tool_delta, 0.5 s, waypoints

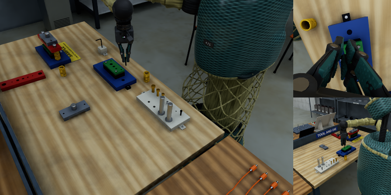R -95 659 1027, 0 100 -1, -99 0 -12, 8. Base. Camera 1632, 1 67 74, 100 -1 0

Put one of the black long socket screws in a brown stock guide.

R402571513500499461493 B500500500
